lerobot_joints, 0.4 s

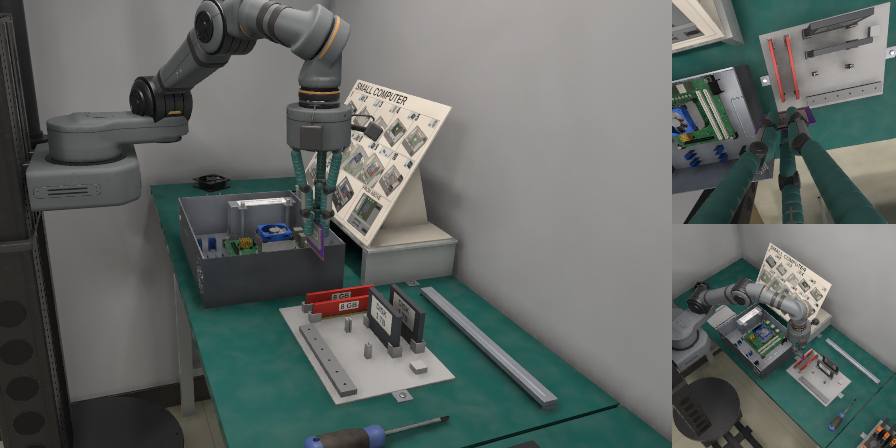R joints -10 77 49 50 -28 96 54, 410 -413 162, 2 -1 -100, 50 -87 2, 14. Torso joints 723. Base. Camera 101 -1214 491, 37 86 -35, 93 -37 5
{"j1.pos": -9.8, "j2.pos": 76.6, "j3.pos": 49.4, "j4.pos": 49.8, "j5.pos": -27.8, "j6.pos": 95.7, "j7.pos": 54.0, "grip.pos": 11, "t1.pos": 723.1, "forward.pos": 0.0, "left.pos": 0.0, "turn_left.pos": 0.0}

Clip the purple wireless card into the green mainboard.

{"j1.pos": -36.0, "j2.pos": 100.8, "j3.pos": 38.8, "j4.pos": 69.5, "j5.pos": -24.0, "j6.pos": 85.0, "j7.pos": 60.2, "grip.pos": 7, "t1.pos": 723.2, "forward.pos": 0.0, "left.pos": -0.2, "turn_left.pos": 0.0}
